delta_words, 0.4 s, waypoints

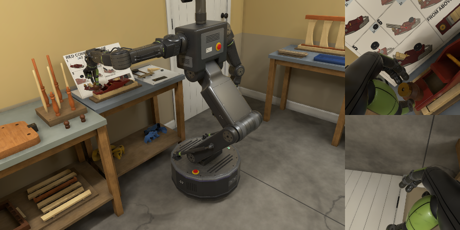R 302 1008 1933, -11 -4 99, -20 98 2, 70, tips 15 5 124, 24 89 125, 6 90 126, -10 40 66, -22 39 60. L -521 566 1534, 1 100 -2, 57 -2 -82, 34, tips 15 -23 125, 24 -71 125, 7 -72 126, -10 -41 60, -22 -40 54. Base. Camera 1443, -3 48 88, 100 7 0

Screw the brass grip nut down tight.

R right 0 tipaway 0 close 1t500500500i500500500m500500500r500500500l500500500 L left 1 down 1 away 2 ccw 38 tipleft 1 close 1t500500500i499500500m500501500r500503503l501501504 B500500500
